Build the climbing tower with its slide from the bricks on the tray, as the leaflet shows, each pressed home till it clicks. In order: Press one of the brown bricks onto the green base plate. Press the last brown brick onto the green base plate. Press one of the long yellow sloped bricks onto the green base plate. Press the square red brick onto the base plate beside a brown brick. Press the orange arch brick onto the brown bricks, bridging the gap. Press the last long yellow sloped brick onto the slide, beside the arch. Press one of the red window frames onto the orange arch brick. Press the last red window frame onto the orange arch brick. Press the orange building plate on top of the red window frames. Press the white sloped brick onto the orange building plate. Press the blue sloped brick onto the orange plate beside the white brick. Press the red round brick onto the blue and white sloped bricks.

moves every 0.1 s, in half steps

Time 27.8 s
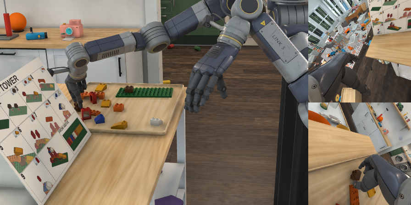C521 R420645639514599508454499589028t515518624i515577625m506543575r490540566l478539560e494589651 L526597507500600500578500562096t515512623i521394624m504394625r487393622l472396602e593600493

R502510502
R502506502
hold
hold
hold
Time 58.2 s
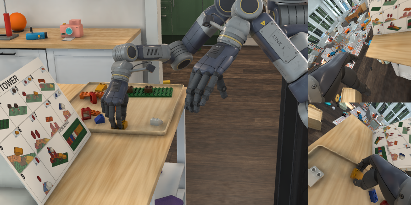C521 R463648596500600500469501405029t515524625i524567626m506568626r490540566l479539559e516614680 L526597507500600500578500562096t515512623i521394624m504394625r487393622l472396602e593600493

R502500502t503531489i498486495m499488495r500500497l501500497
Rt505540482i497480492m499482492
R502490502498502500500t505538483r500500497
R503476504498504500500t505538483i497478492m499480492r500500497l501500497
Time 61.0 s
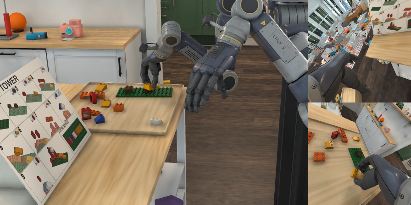C521 R489635657500600500442500582025t515527624i524567626m506567625r490543556l478542551e557634662 L526597507500600500578500562096t515512623i521394624m504394625r487393622l472396602e593600493

R510502520500518500500e511502471
R508502521500518500500e507500472
R508502521500520500500e507500472
R508500519500520500500e505500473
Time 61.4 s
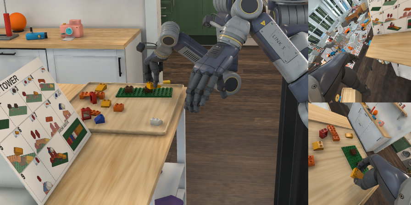C521 R490635661500600500454500589025t515527624i524567626m506567625r490543556l478542551e559635656 L526596507500600500578500562096t515512623i521394624m504394625r487393622l472396602e593600493

R510502520500520500500e503498473
R512504528500528500500e504498469
R515504534500534500500e503496463
R518506537500536500500e500496461
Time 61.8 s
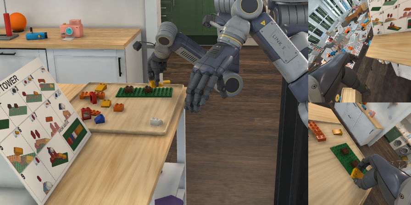C521 R493636667500600500475500597025t515527624i524567626m506567625r490543556l478542551e560634649 L526597507500600500578500562096t515512623i521394624m504394625r487393622l472396602e593600493

R518510541500540500500e497496464
R520514547502546500500e491494465
R519518543502542500500e492492471
R514522530500530500500e498494480
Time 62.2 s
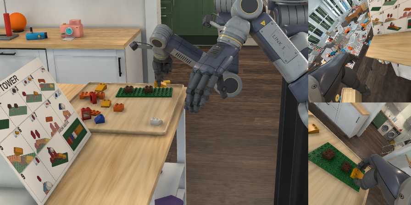C521 R496640676500600500505500600025t515527624i524567626m506567625r490543556l478542551e559633642 L526596507500600500578500562096t515512623i521394624m504394625r487393622l472396602e593600493

R507520517500518500500e504496487
R504516507e505498493
R503510504e505500495
R502506502e503500493
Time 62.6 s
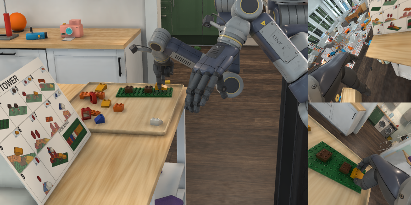C521 R497643678500600500511500599025t515527624i524567626m506567625r490543556l478542551e560633640 L526597507500600500578500562096t515512623i521394624m504394625r487393622l472396602e593600493

Re501498494
hold
hold
hold
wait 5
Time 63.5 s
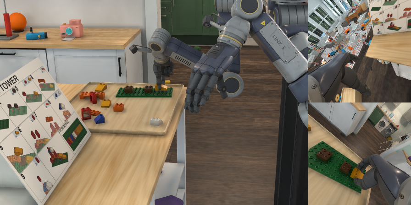C521 R497643677500600500510500599025t515527624i524567626m506567625r490543556l478542551e560632639 L526597507500600500578500562096t515512623i521394624m504394625r487393622l472396602e593600493

R505508505
R508514509498500500500e515504511
R508512509e513502504
R505508505e510500500
